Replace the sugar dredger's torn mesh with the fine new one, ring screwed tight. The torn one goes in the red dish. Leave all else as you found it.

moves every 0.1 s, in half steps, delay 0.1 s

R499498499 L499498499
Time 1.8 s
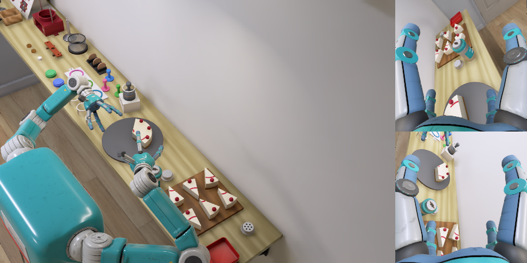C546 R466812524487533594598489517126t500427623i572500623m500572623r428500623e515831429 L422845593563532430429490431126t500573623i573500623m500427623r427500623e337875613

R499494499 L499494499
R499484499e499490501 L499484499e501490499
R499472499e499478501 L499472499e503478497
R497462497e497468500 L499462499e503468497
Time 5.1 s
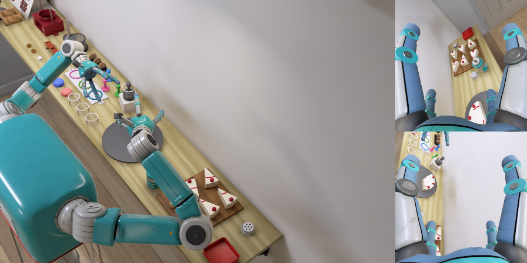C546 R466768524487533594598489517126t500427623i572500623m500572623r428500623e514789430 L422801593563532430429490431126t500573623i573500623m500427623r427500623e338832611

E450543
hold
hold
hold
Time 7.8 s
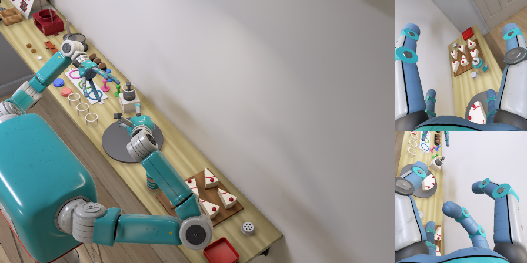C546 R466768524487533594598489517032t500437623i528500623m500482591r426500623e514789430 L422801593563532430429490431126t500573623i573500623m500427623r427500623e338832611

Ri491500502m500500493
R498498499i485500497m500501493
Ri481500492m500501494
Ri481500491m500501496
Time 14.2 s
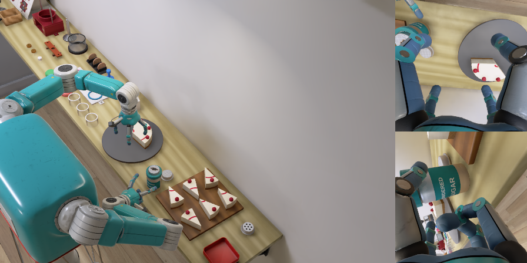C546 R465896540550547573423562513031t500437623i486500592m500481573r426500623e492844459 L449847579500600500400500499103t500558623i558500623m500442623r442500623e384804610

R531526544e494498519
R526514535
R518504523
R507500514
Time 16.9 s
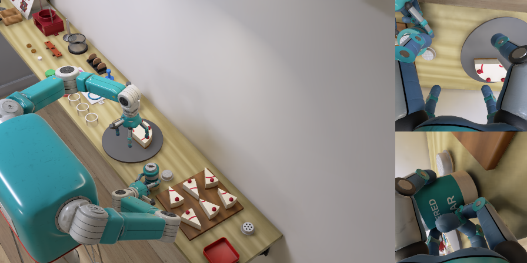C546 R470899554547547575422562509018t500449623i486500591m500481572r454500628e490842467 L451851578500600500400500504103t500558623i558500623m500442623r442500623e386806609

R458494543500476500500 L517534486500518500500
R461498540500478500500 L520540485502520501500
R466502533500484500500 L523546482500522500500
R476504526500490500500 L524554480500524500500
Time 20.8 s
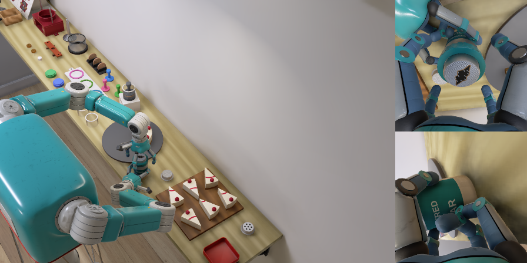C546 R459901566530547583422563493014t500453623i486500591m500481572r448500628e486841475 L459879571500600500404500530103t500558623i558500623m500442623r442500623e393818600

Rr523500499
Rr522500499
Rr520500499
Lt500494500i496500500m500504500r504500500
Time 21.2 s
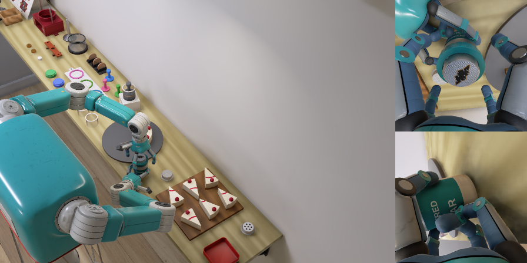C546 R459901566530546583422562493015t500452622i486500591m500481572r450500628e486841475 L459879571500600500404500530103t500558623i558500623m500442623r442500623e393818600

L496504498500504500500t500486500i488500500m500512500r512500500
L495508496500508500500t500488500i488500500m500512500r512500500
Li488500500m500512500r512500500
Lt500497500i488500500m500512500r512500500
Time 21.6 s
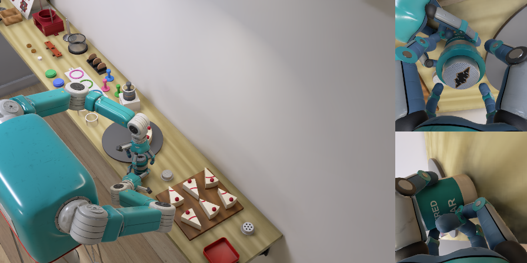C546 R459901566530546584422562493015t500452622i486500591m500481572r450500628e486841475 L459880571500600500405500532083t500547623i549500623m500451623r451500623e393819600

L498498499t500497500i488500500m500512500r512500500
L498498499500494500500t500495500i495500500m500505500r505500500
L498498499500456500500t500490500m500501500r501500500
L498498499500422500500t500492499i487500497m500513497r514500497
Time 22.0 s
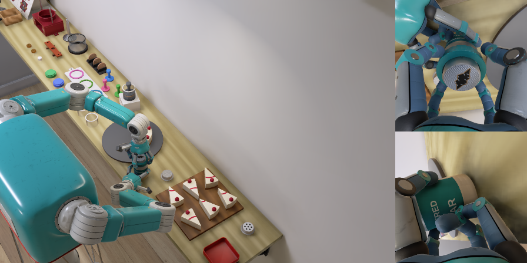C546 R459901566529546584422562493015t500452622i486500591m500481572r450500628e486841475 L458880571500600500405500531068t500542623i538500623m500462623r461500623e393819600

L500498500500440500500t500481494i468500488m500532488r533500488
Lt500470487i455500475m500546475r546500475
L498498499500496500500
Lt500474489i458500478m500542478r542500477
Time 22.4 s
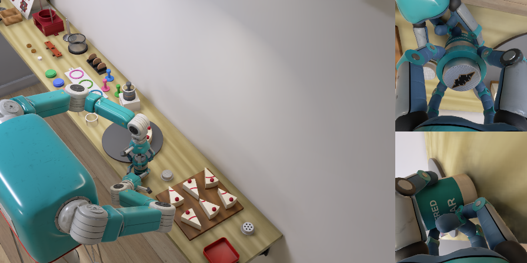C546 R459901566529546584422562493016t500452622i486500591m500481572r451500628e486841475 L459880571500600500400500494060t500537623i536500623m500464623r463500623e392820599

Lt500476491i461500481m500539481r540500480
L498496499500494500500t500478492i463500483m500537483r538500483e499508497
L498496499500456500500t500479492r537500483e498514495
L498496499500416500500i464500484m500536484
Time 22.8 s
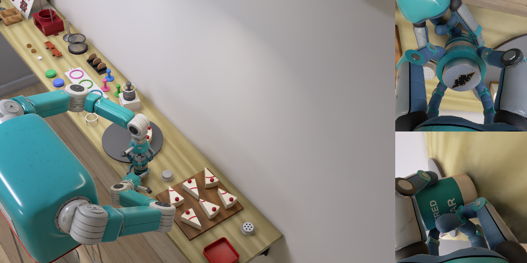C546 R459901566529546584422562493016t500452622i486500591m500481572r451500628e486841475 L458880571500600500400500492060t500536622i536500622m500464623r463500623e392821599

L500496500500396500500t500479493
L500496500500394500500e498522490
L498496499500394500500t500478492i463500483m500537483r538500482
L498496499500392500500
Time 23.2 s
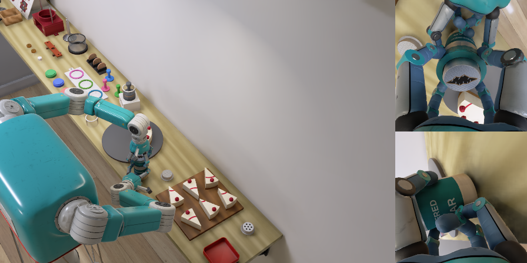C546 R459901566529546584422562493016t500452622i486500591m500481572r451500628e486841475 L459880571500600500428500431060t500537622i536500622m500464623r463500623e391825598

L498496499501392498500e497524488
L500496500503392499500
L500496500500392500500
L498496499500392500500e498526484
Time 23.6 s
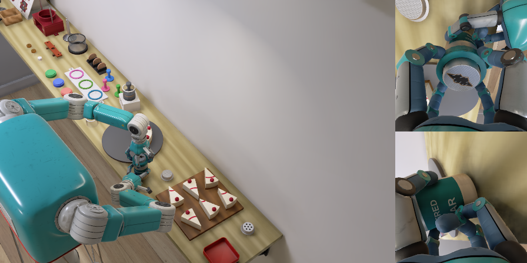C546 R459901566529546584422562493016t500452622i486500591m500481572r451500628e485841475 L458880571500600500499500400060t500537622i536500622m500464623r463500623e391830595

L498496499500392500500t500477492i462500482m500538482
L498496499502392501500
L498496499502394501500e501508494
L498494499502394501500e502498501
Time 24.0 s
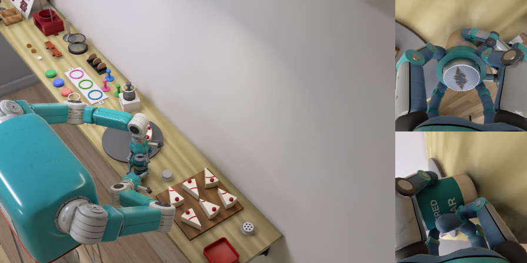C546 R458901566529546584422562493016t500452622i486500591m500481572r451500628e486841475 L458880571500600499571500429060t500537622i536500622m500464623r463500623e390835592

L500494500503392499500e502498501
L500494500502392501500e501494503
L498494499500392500500
L498494499500392500500e500498500
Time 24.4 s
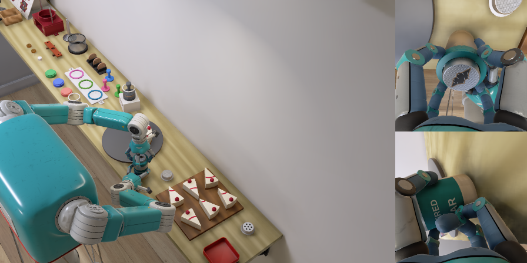C546 R459901566529546584422562493015t500452622i486500591m500481572r450500628e486841475 L459880571500600500600500501060t500537622i536500622m500464623r463500623e390835592

L498494499502392501500e502496501
L498494499502394501500e504494502
L498494499500392500500
L498494499500392500500e503498499
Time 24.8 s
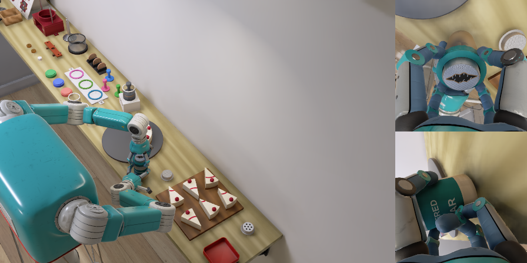C546 R459901566529547584422562493015t500452622i486500591m500481572r450500628e486841475 L458880571501600500570500572060t500537622i536500623m500464623r463500623e390835592

L498494499499392502500e506492502
L498494499499392502500e504496500
L498494499499392502500e505498498
L498496499502392501500e503500497
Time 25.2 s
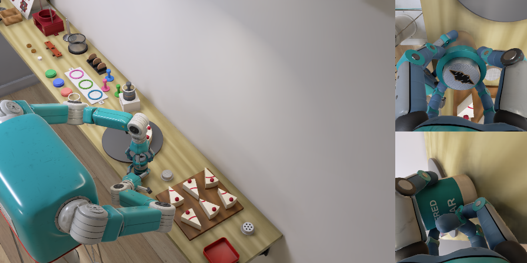C546 R459901566529546584422562493015t500452622i486500591m500481572r450500628e486841475 L458880571500600499498501600060t500537622i536500622m500464623r463500623e390835592

L498496499502394501500
L498494499500400500500
L498496499500436500500
hold
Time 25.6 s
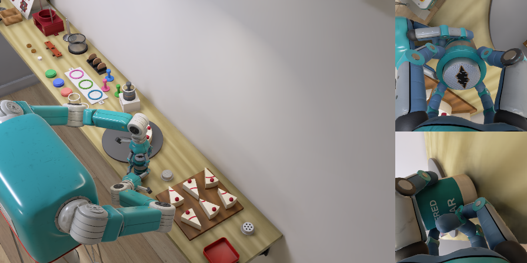C546 R459901566529546584422562493015t500452622i486500591m500481572r450500628e486841475 L458880571500600500429500570060t500537622i536500622m500464623r463500623e390837590

L498496499499496502500
hold
hold
Lt500483495i470500489m500530489r530500488
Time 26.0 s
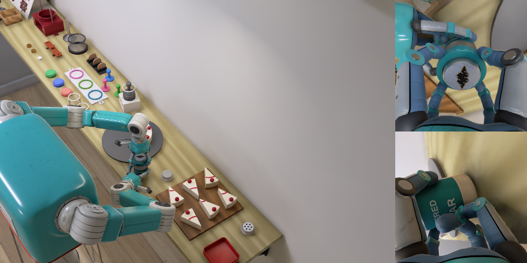C546 R459901566529546584422562493015t500452622i486500591m500481572r450500628e486841475 L458880571500600500422500562060t500537622i536500622m500464623r463500623e390838590

Lt500494499i489500498m500511498r511500498
Lt500501500i501500500m500499500r499500500
Lt500502500i502500500m500498500r498500500
L500496500t500503500i503500500m500497500r497500500
Lt500504500i503500500m500497500r497500500
Lt500506500i507500500m500494500r494500500
Li505500500
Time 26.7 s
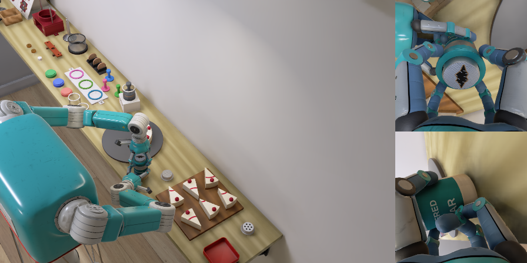C546 R459901566529546584422562493015t500452622i486500591m500481572r450500628e486841475 L458879571500600500422500562068t500541623i540500623m500460623r460500623e390838590

hold
Lt500501501
L499498497500508500500
L499498497500544500500
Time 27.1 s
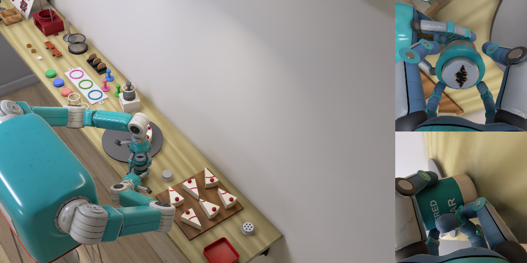C546 R459901566529546584422562493015t500452622i486500591m500481572r450500628e486841475 L458879571500600500422500562077t500545623i545500623m500455623r455500623e390838590

L498496499500584500500
L498496499500602500500
L498498499500606500500
L498498499500608500500
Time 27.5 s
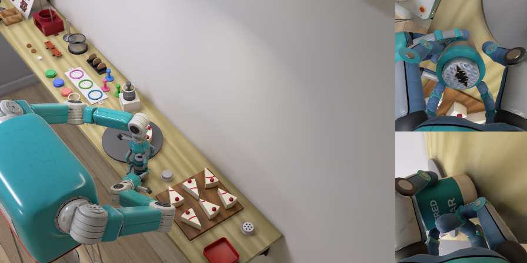C546 R459901566529546584422562493015t500452622i486500591m500481572r450500628e486841475 L458879571500600500462500593077t500545623i545500623m500455623r455500623e390834593

L498498499500608500500
L500496500500606500500
L501496498500606500500
L498498499502608501500e503482508
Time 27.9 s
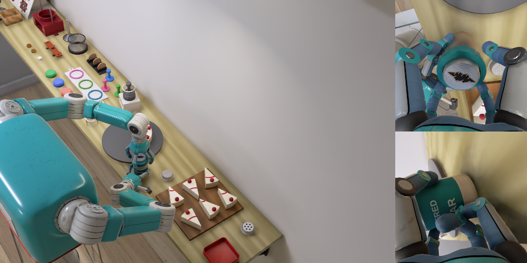C546 R459901566529546584422562493015t500452622i486500591m500481572r450500628e486841475 L458879571500600500539500592077t500545623i545500623m500455623r455500623e391828596

L498498499500608500500
L498498499500608500500
L500496500500608500500
L498498499500608500500
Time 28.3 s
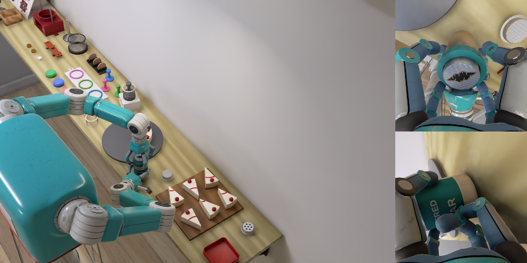C546 R459901566530546584422562493015t500452622i486500591m500481572r450500628e486841475 L458879571500600500593500536077t500545623i545500623m500455623r455500623e392824598

L498498499500606500500
L499498497500606500500
L500496500502608501500
L498496499502608501500
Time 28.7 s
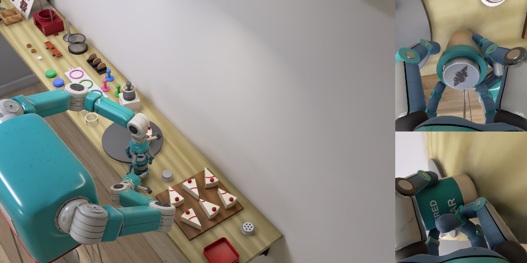C546 R459901566530546584422562493015t500452622i486500591m500481572r450500628e485841475 L458879571500600500591500459077t500545623i545500623m500455623r455500623e393819600

L498496499500608500500e503488503
L498498499499606502500
L500498500499606502500
L500498500500606500500
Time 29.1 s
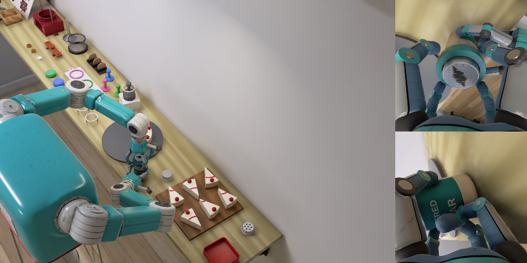C546 R459901566530546584422562493016t500452622i486500591m500481572r450500628e486841475 L458879571500600500535500406077t500545623i545500623m500455623r455500623e393816601

L498498499500608500500
L498496499500608500500
L499496497500608500500
L498498499500608500500
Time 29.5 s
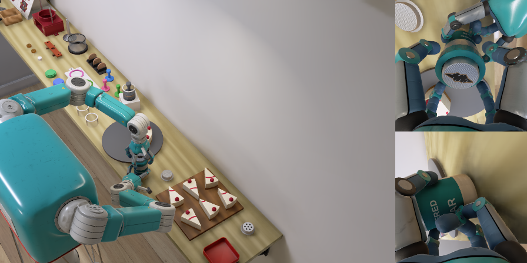C546 R459901566530546584422562493015t500452622i486500591m500481572r450500628e486841475 L458879571500600500458500409077t500545623i545500623m500455623r455500623e394812601

L498498499499606502500
L500498500502606501500
L501498498502606501500e503494499
L498496499500608500500
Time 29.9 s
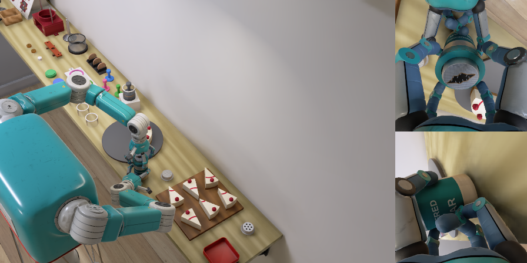C546 R459901566530546584422562493015t500452622i486500591m500481572r450500628e486841475 L458879571500600500406500467077t500545623i545500623m500455623r455500623e395809601

L498496499499600502500
L498498499500564500500
hold
hold
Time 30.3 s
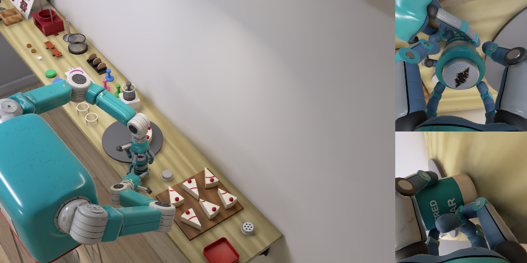C546 R459901566530546584422562493015t500452622i486500591m500481572r450500628e486841475 L458879571500600500405500532077t500545623i545500623m500455623r455500623e395808601

hold
Lt500492500i491500500m500509500r509500500
Lt500496500i494500500m500506500r506500500
Lt500483497i476500495m500524495r524500495
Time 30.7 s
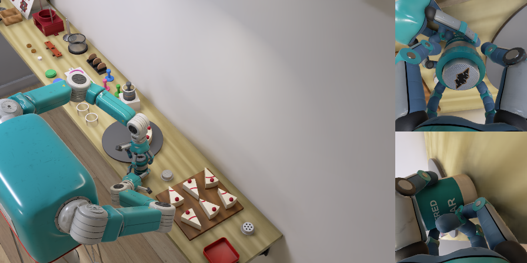C546 R459901566530546584422562493015t500452622i486500591m500481572r450500628e486841475 L458879571500600500406500533070t500541624i541500623m500458623r458500623e395808602

Lt500494500i495500500m500500501r505500500
Lt500497500i496500500m500504500r504500500
Lt500486496i478500494m500523494r522500494
Lt500474490i463500484m500539483r538500484
Lt500471487i459500479m500542479r542500479
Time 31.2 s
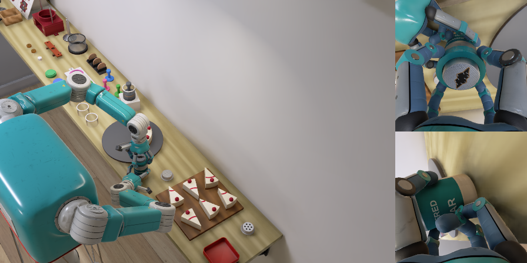C546 R459901566530546584422563493015t500452622i486500591m500481572r450500628e486841475 L458879571500600500406500533062t500537623i537500623m500462623r462500623e395808601

L500498500500478500500t500473489i461500481m500539481r539500481
L500496500500436500500t500476491i464500484m500537484r536500484
L498496499500404500500t500477491i466500485m500535485r535500485
L498496499500394500500t500478492i466500486m500534486r534500486
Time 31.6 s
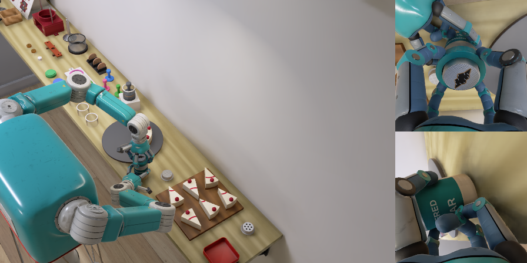C546 R459901566530546584422563493016t500452622i486500591m500481572r451500628e486841475 L458879571500600500401500513060t500536623i536500623m500463623r463500623e395809601

L498496499500392500500i467499486r533499486
L500496500500392500500r533499486
L500496500500392500500r533499486e497520497
L498496499503392499500
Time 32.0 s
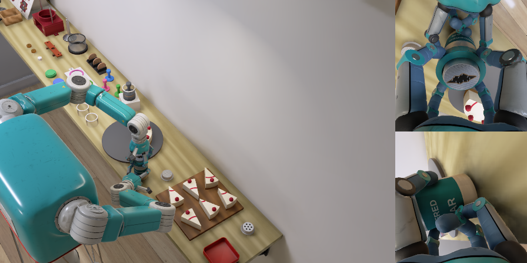C546 R459901566529546584422563493016t500452622i486500591m500481572r451500628e486841475 L458879571500600499421499438060t500536623i536500623m500463623r463500623e395811601

L497496501503392499500
L498496499500394500500
L500496500500392500500
L498496499502392501500
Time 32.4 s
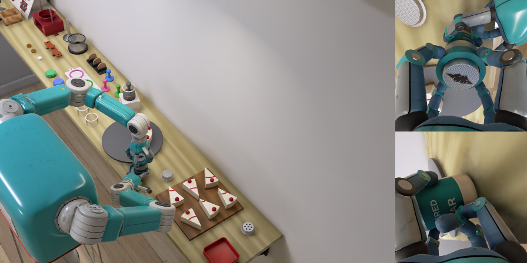C546 R459901566529546584422562492016t500452622i486500591m500481572r450500628e485841475 L458879571500600499488499401060t500536623i536500623m500463623r463500623e394814601

L498496499502392501500i467499486r533499486
L498496499502392501500i467499486r533499486
L497496501502392501500i467499486r533499486
L497496501502392501500i467499486r533499486
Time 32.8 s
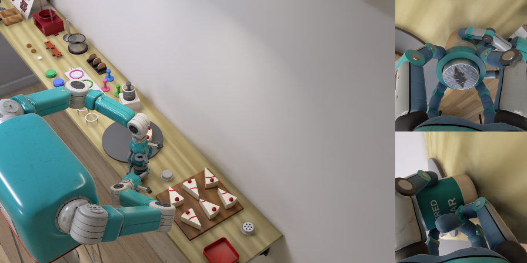C546 R458901566529546584422562492015t500452622i486500591m500481572r450500628e485841475 L459879571500600499563500422060t500536623i536500623m500463623r463500623e393817600

L498496499500392500500i467499486r533499486
L498496499500392500500i467499487r533499487e497524492
L498498499502394501500i467499486r533499486
L499498497502394501500i467498486r533498486
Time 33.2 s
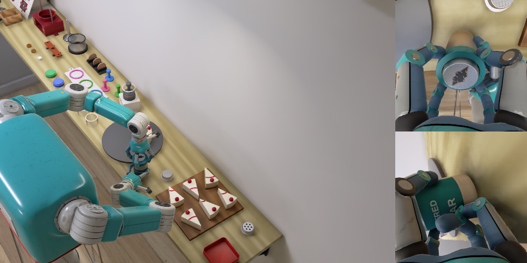C546 R458901566529546584422562493015t500452622i486500591m500481572r450500628e485841475 L459879571500600499600500491060t500536623i536500623m500463623r463500623e392821599

L499498497500392500500i467498487r533498487
L498496499501392498500i467498487r533498487
L498496499500392500500i467498486r533498486
L499496497500394500500i467498486r533498486
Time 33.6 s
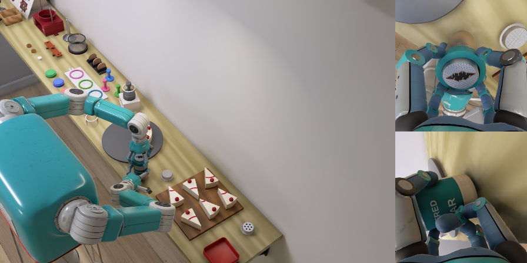C546 R458901566529546584422563493015t500452622i486500591m500481572r450500628e485841475 L458879571500600500576500564060t500536623i536500623m500463623r463500623e391825598

L501498498500392500500t500478493i467498487r533498487
L500498500501392498500i467498486r533498486e496530485
L498496499501392498500i467498486r533498486
L498496499500392500500i467498486r533498486
